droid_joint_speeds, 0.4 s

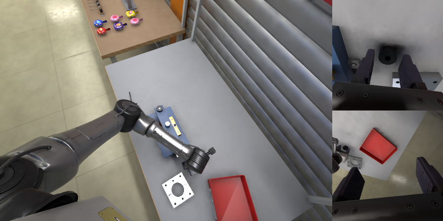R joints 99 73 -88 122 98 -97 49, 411 -358 426, 0 0 -100, 0 -100 0, 94. L joints 46 12 -96 98 44 -83 53, 320 -38 33, 0 0 -100, -62 -78 0, 45. Torso joints 452. Base. Head 33 66. Camera 210 32 798, 34 22 -91, 54 -84 0

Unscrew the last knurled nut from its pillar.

[0.00, 0.00, 0.00, 0.00, 0.00, 0.00, 0.00, 0.00, 0.34, 0.17, 0.03, 0.46, 0.32, -0.18, -0.40, 0.52, 0.001, 0.000, 0.000, 0.000, 0.00, 0.00]
